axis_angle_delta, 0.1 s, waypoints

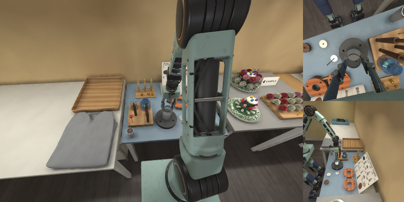R 437 -17 159, 0 0 -100, 5 100 0, 51. Base. Camera -2 129 762, 64 -5 -76, -8 -100 0

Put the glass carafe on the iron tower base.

position: 0.0 -0.1 -1.9; rotation: 0.18 -0.13 0.98 0.5; gripper: 4.7
base: -0.1 0.0 0.0
